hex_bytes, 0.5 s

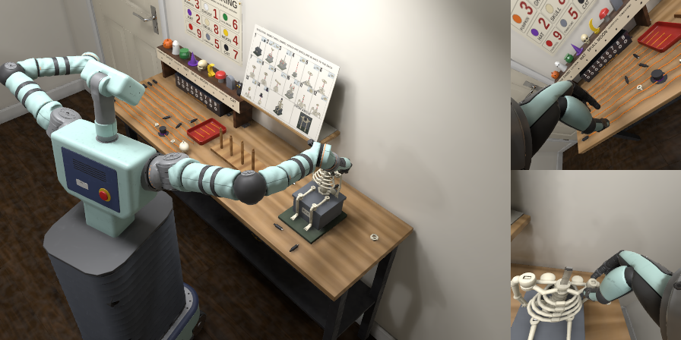R 295 1176 1251, -4 94 34, 98 -3 20, 10, tips 12 24 104, 13 55 105, 6 38 55. L -573 1218 1791, 0 100 0, -64 0 -77, 12, tips 12 -22 105, 13 -57 105, 6 -36 63. Base. Camera 1409, 1 68 73, 100 -1 0

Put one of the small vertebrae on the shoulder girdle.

8C48075F18728176F8CD48027D68008018348008017EA838800800800800800800DBE800800800800800800800800800800800800
